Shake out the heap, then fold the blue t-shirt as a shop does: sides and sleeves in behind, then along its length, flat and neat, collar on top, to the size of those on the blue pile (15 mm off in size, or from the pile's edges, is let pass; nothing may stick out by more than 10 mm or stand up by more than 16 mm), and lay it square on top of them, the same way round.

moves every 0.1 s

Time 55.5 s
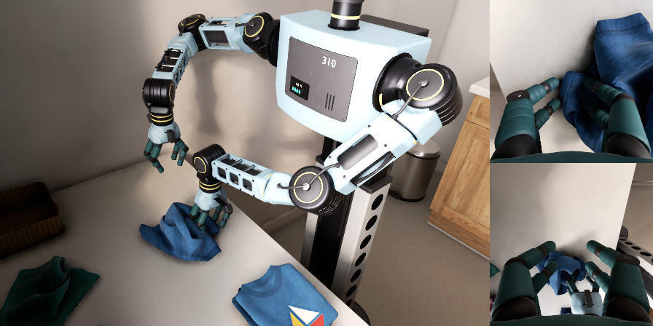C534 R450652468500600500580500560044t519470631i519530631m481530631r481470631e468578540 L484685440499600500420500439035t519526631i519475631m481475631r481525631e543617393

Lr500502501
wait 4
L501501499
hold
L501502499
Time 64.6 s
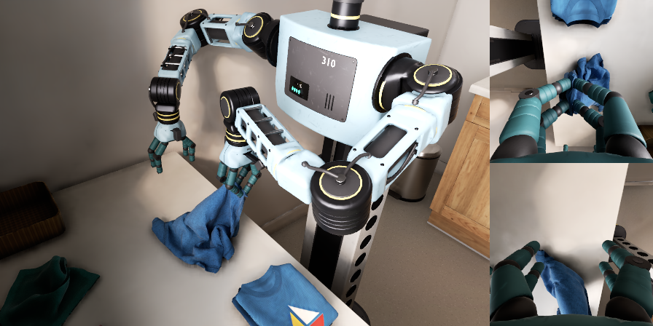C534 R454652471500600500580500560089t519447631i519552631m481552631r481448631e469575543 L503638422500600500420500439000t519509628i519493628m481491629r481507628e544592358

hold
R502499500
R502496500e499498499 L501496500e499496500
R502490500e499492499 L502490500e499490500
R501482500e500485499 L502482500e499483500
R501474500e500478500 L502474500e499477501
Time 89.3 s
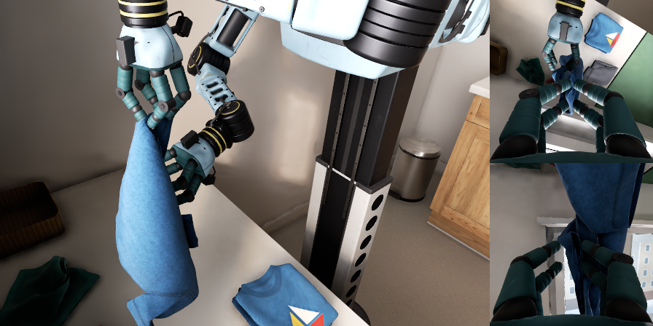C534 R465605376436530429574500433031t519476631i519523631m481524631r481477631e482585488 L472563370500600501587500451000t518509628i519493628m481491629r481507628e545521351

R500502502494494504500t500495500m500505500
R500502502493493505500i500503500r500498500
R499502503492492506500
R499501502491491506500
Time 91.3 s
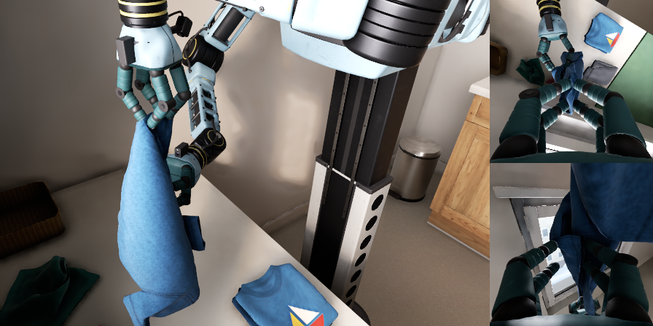C534 R463607376462491408592500462038t519473631i519527631m481527631r481473631e477582497 L472563370500600501587500451000t518509628i519493628m481491629r481507628e545521351

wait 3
R501498500500498500500t500497500i500503500m500503500r500497500
R500498499501495500500
R499497498502491499500
R498497497503489499500
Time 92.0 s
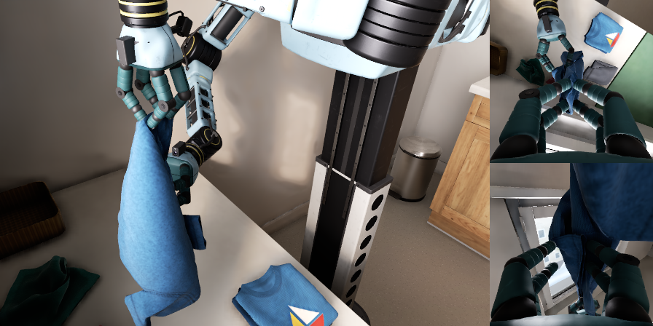C534 R463607376468492406595500468043t519470631i519530631m481529631r481471631e475581497 L472563370500600501587500451000t518509628i519493628m481491629r481507628e545521351

R497497496503487499500
R497496496503486500500
R497497496503485500500
R498497496503486500500
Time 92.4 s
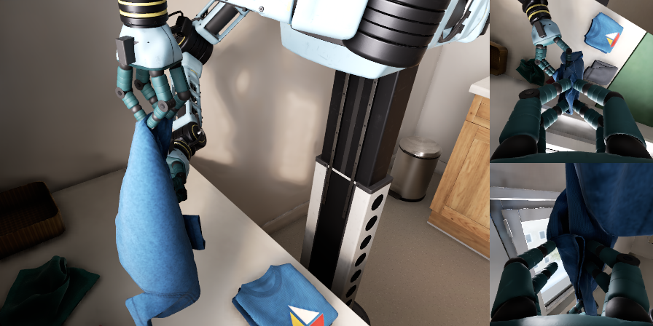C534 R462606374481495402598501481043t519470631i519530631m481529631r481470631e470575497 L472563370500600500587500451000t518509628i519493628m481491629r481507628e545521351

R498497496503486499500
R498496496503487499500
R498497496503488499500
R499497497503490500500
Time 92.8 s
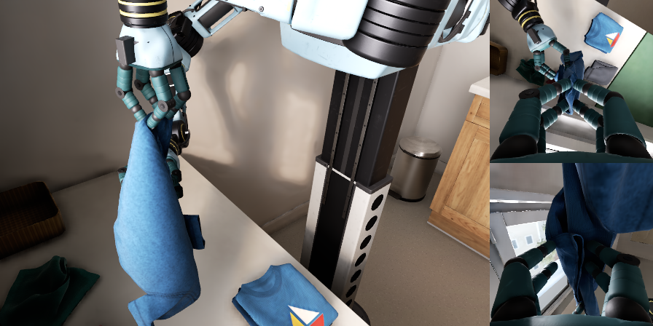C534 R461605373498499400600500498043t519470631i519530631m481529631r481470631e464568495 L472563370500600500587500451000t518509628i519493628m481491629r481507628e545521351

R499498498
R501499500501497500500
R501499500
hold
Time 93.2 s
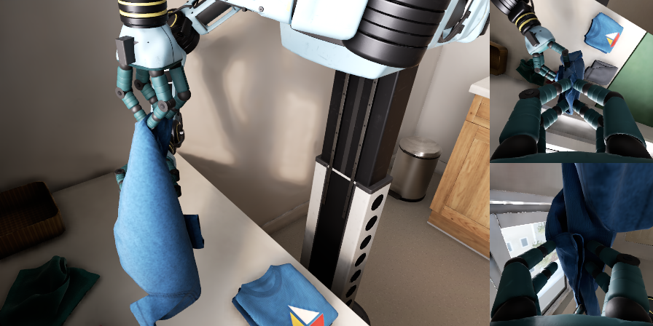C534 R461605372502500400600500502043t519470631i519530631m481529631r481470631e462565493 L472563370500600500587500451000t518509628i519493628m481491629r481507628e545521351

hold
hold
hold
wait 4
R503499500t500503499i500495499m500495499r500505499
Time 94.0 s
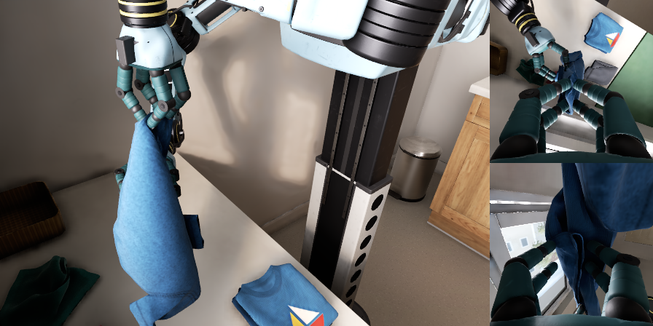C534 R461605372502500400600500502043t519470631i519530631m481529631r481470631e462565493 L472563370500600500587500451000t518509628i519493628m481491629r481507628e545521351

R504499500t500510497i500484496m500484496r500516496
R504499499t500518495i500473491m500473491r500527491
R504499499t500523492i500467485m500467485r500533485
R504499499t500518494i500475489m500475489r500525489
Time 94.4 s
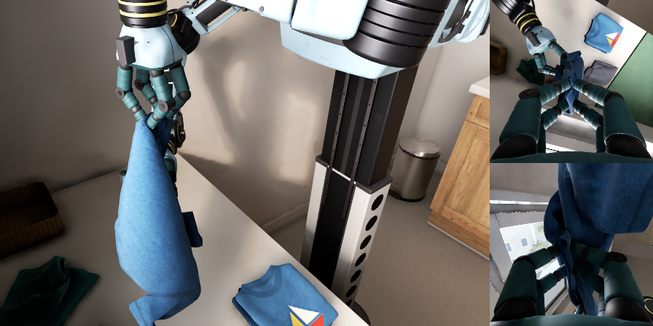C534 R462605372502500400600500502000t519489626i519505623m481507625r481492625e462566493 L472563370500600500587500451000t518509628i519493628m481491629r481507628e545521351

R504499500t500508499i500490498m500487496r500513496
R504499500t500504501i500496501m500492499r500508499
R504499500i500497500m500494498r500507498
R504499500t500504500i500498500m500495499r500505499
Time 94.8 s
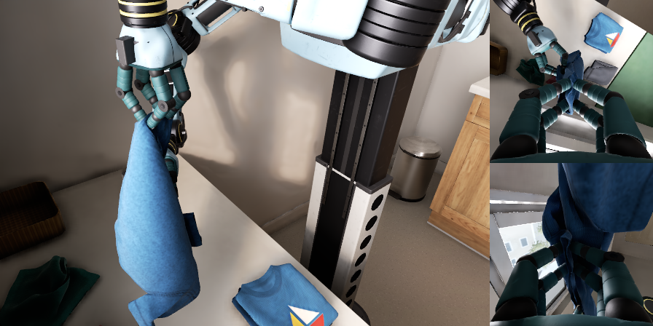C534 R463605371502500400600500502000t519489628i519505626m481508627r481492627e462566493 L472563370500600500587500451000t518509628i519493628m481491629r481507628e545521351

R505499500m500494498r500506498
R504499499t500505499i500495499m500492498r500508498
R504499499t500508498i500491497m500489496r500511496
R504499499t500515493i500481490m500479488r500521488
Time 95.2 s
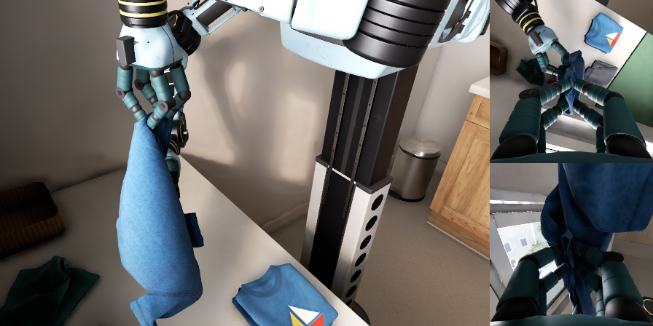C534 R464605371502500400600500502000t519490629i519506627m481508628r481492628e462566493 L472563370500600500587500451000t518509628i519493628m481491629r481507628e545521351

R504500500t500518490i500477486m500474484r500526484
Rt500519490i500476485m500474483r500527483
hold
hold
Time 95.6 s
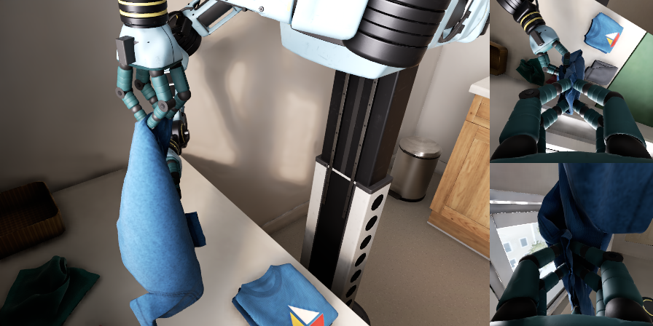C534 R464605371502500400600500502000t519490629i519506627m481507628r481493628e463567493 L472563370500600500587500451000t518509628i519493628m481491629r481507628e545521351

hold
hold
hold
hold
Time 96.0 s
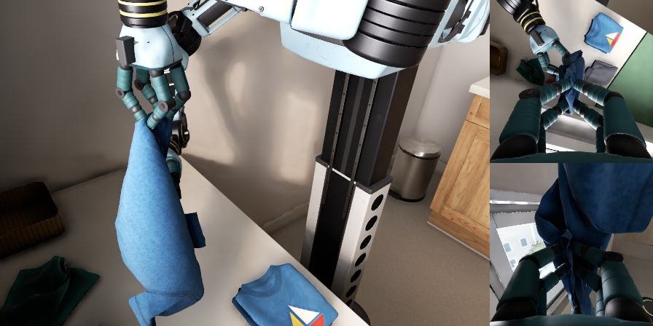C534 R464605371502500400600500502000t519490629i519506627m481507628r481493628e463567493 L472563370500600500587500451000t518509628i519493628m481491629r481507628e545521351

hold
hold
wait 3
R500498504502500501500 L502500501499503500500
R499497509505499503500 L502500502499506500500
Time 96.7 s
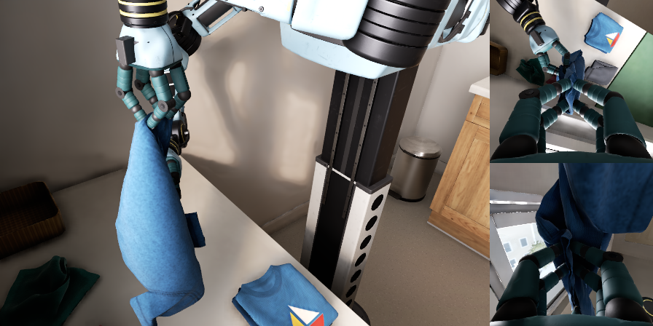C534 R464605371502501400600500502000t519490629i519506627m481507628r481493628e462567493 L472563370500600500587500450000t518509628i519493628m481491629r481507628e545521351

R498496513507499504500 L502500504498509500500
R498496515508498504500 L501500505498511500500
R498496516508498504500 L501501505498512500500
R498495517509498505500 L501501505498513500500
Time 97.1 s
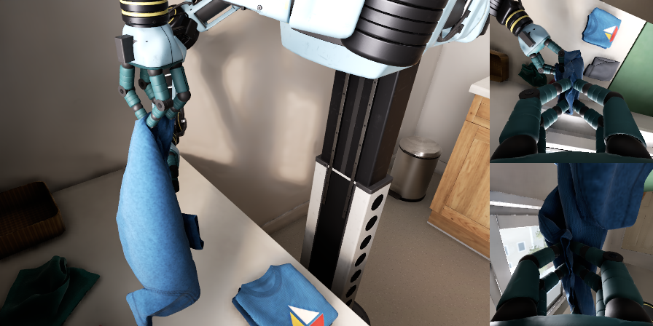C534 R463604376503509400600504503000t519490629i519506627m481507628r481493628e460564499 L472564371500600498580499440000t518509628i519493628m481491629r481507628e545521351

R497494518510497505500 L502501504498514500500
R497493518511497505500 L502501505498515500500
R497493519511497505500m500473483 L502501505498516500500
R497492519512497506500 L502501506497517500500
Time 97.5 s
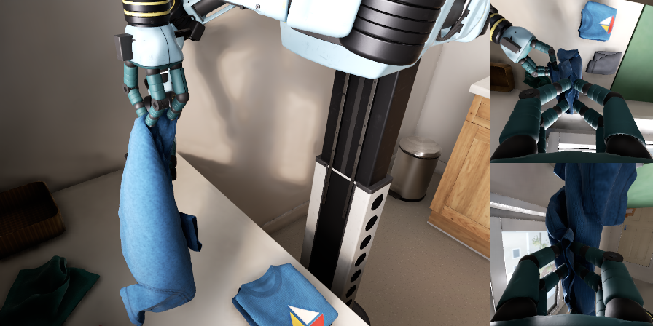C534 R461603382505522403599509507000t519490629i519506627m481507628r481493628e459560506 L472564372500600496569497427000t518509628i519493628m481491629r481507628e544521351

R498492519512497506500e513512525 L502501506497517500500
R497490520513497507500e514513524 L501501506497518500500
R497490521513497507500e510507521 L501501506497518500500
R495489522514498508500e501493516 L502501506497519500500
